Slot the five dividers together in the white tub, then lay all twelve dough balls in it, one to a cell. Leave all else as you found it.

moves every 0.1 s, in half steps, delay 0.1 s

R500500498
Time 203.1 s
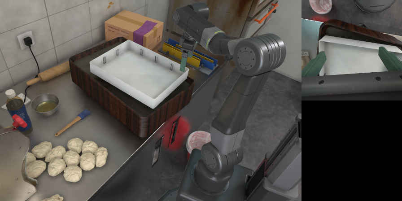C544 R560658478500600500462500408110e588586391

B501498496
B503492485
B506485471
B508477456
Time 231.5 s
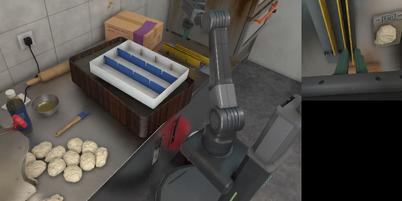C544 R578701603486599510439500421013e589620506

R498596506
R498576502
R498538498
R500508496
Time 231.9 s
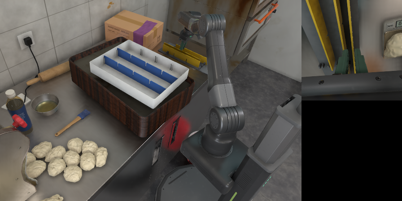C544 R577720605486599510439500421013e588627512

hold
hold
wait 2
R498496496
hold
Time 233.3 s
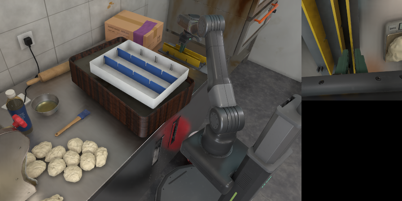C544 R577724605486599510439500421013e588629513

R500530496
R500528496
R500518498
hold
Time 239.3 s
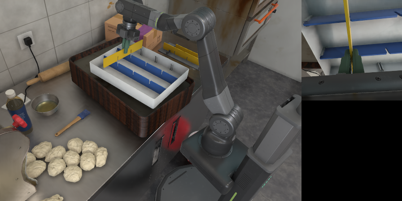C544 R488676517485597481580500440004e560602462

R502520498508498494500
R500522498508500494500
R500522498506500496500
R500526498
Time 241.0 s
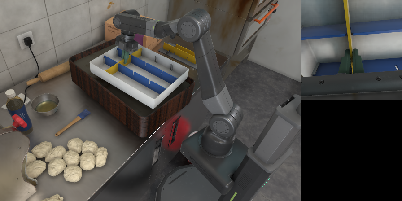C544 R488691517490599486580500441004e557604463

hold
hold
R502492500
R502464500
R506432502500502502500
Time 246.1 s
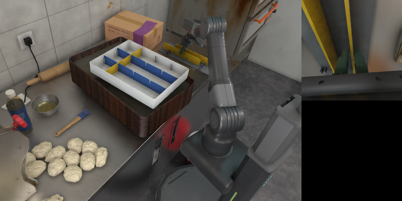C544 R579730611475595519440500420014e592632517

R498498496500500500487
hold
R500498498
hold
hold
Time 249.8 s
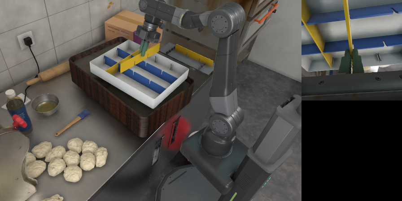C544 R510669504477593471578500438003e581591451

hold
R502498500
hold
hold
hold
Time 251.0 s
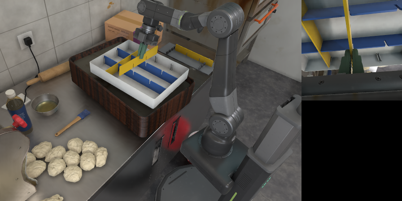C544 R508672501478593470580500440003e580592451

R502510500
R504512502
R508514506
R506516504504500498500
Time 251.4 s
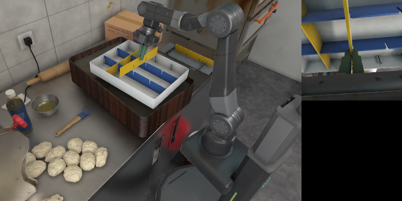C544 R508674502477592470580500440003e579592452

R502520498510500494500
R500522496510500494500
R500522498506500496500
R500528498
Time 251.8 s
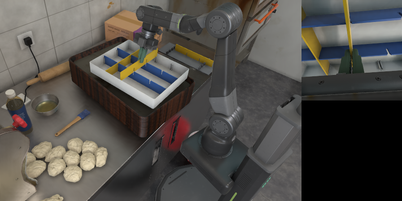C544 R509678502480594474580501441003e579592451

R500532498
R502534498
R502530498
R502524498
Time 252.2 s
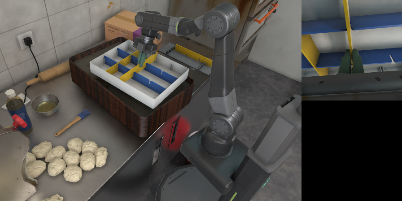C544 R508685502481595475580500441003e577593452

R502518498
R502510498
hold
hold
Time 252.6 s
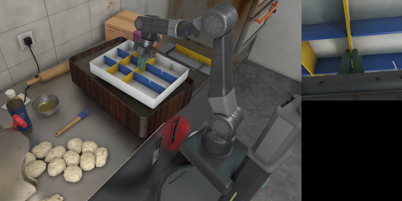C544 R508689502481595475580501440003e575593453

R502498500
hold
hold
hold
R502498498500500500510
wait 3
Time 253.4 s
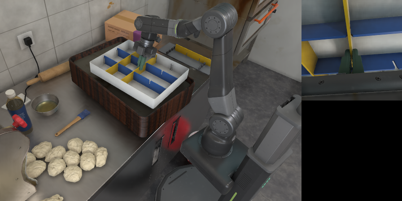C544 R508689502481595475580500440012e575593453

hold
R502476498
R502446498
R515424511500506500500
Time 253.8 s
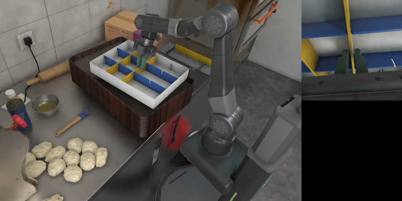C544 R508686502481595475580500441013e576593453

R531420531500514498500
R556442556500526498500
R575474577500538496500
R586494588500544496500
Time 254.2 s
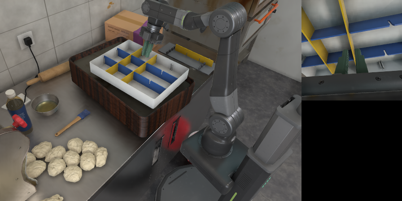C544 R517672511479595478571500430013e582591451

R588500590502544496500
R590500590502544496500
R590500592502544494500
R590500592502544494500
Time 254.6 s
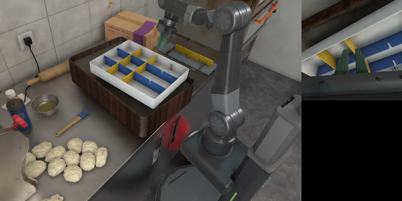C544 R535672530475596486545498410013e587591456

R590500590502542494500
R590500590500542494500
R590500590500544496500
R590500590502544496500
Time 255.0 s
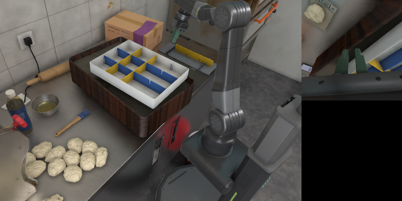C544 R554672550476597493514496401013e590593465

R590498590502544494500
R590500590502544494500
R590502590502546494500
R590506590502548494500
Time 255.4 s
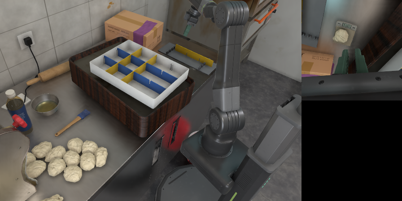C544 R573672570478598501481497402013e593598477

R588512590502552494500
R582524589502550494500
R578536585502544496500
R563552577502528496500
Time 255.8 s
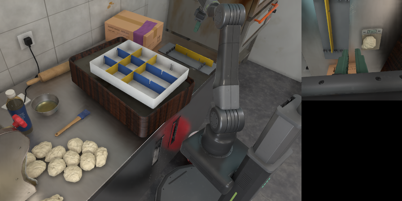C544 R591676590484598508447499415013e597606491

R549568566502512498500
R526586553
R512598540
R501604528
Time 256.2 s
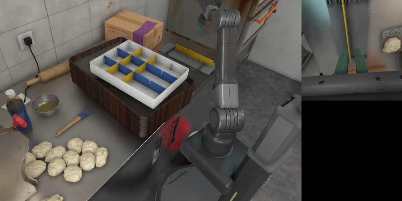C544 R601692604486599510440499420013e600618505

R499602522
R499598514
R498590506
R500560500
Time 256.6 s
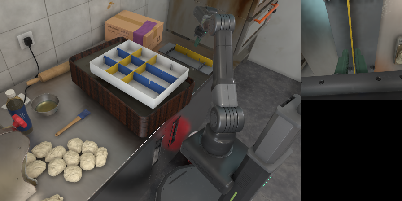C544 R600714609486599510440499420013e600627514

R500524496
R500502496
hold
hold
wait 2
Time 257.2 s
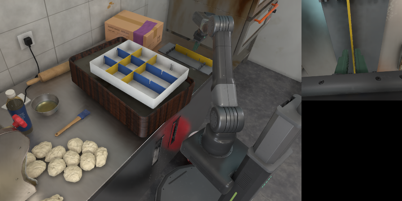C544 R600720609486598510440500420013e599630516

R498496496
hold
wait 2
R500516498
R500532498
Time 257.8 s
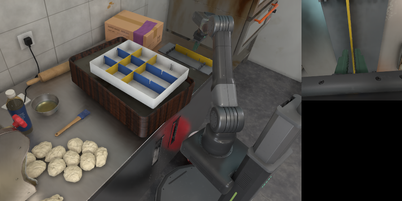C544 R600720609486598510440500420013e599630516

R500538498
R500530498
R500528498
R500526498
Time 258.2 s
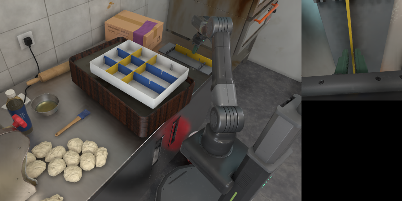C544 R600727609486598510440500420013e599632518

R500516498
hold
hold
R500498498502500500487
hold
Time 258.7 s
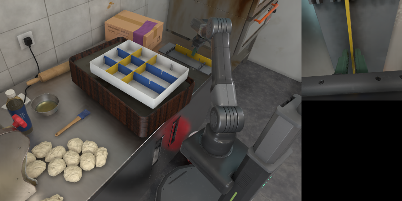C544 R600731609486598510440500420013e599634519

R500498498500500500500
hold
hold
hold
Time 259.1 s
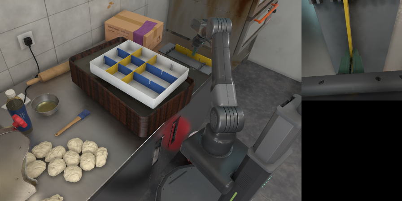C544 R600731609486598511440500420004e599634519

R498474496
R498446496
R500418496
R500402494
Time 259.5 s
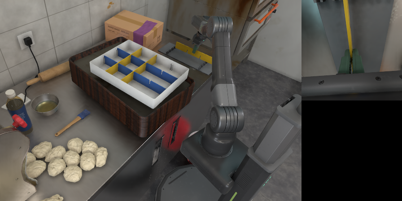C544 R600724609486598511440500420004e599632517

R499386484
R499378474
R499374466
R498374460
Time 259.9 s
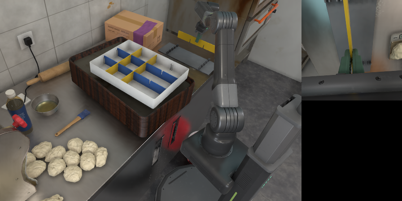C544 R600700605486598511440500420004e600622510

R488382446
R477392433500498500500
R460412416500486500500
R448432404498474502500
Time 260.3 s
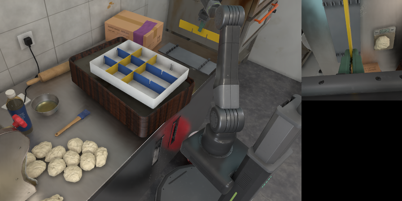C544 R597676593486598511441501419004e599610497

R437452395498458502500
R433468389498448502500
R427482387500446502500
R425492387500448502500
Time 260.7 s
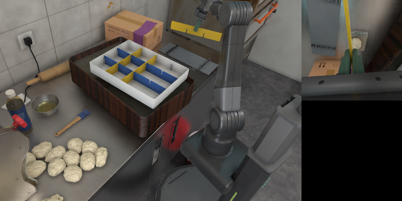C544 R584667571482598505469499405004e597598478

R425496387498452502500
R425498387498454502500
R425500389498454504500
R427500389498454504500
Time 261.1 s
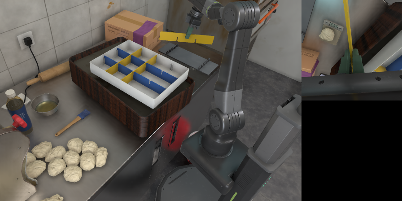C544 R568667547480598498504499400004e596591461

R427500389498454502500
R425500387500454502500
R425500389500454502500
R427500389498454504500
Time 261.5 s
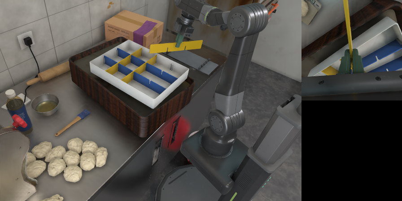C544 R555667527480598492533499406004e597588446

R427502389498454504500
R429502389498454502500
R431502393498454502500
R436506403498456504500
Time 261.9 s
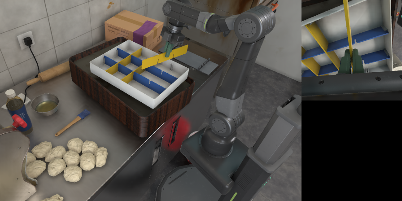C544 R540667503483597486563500422004e599586437

R451516426498468502500
R466522451498482502500
R483516477
hold
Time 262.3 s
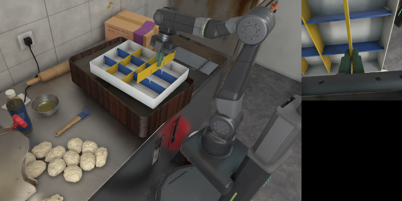C544 R529671486486597481580500440004e599586434

R500500500500500500500
hold
hold
R502508502500498500500
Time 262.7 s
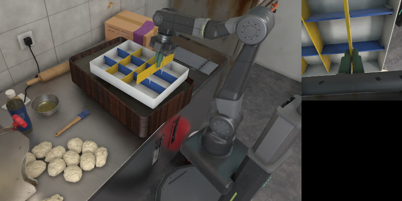C544 R528671486485597481580500440004e599586434

R502516504
R502520502
R502520500502500500500
R504518504
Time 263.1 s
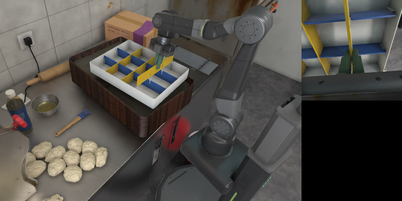C544 R529675487486597481580500440004e598586435

R506516508
R504518506504500498500
R502520500508500494500
R500522500510500494500
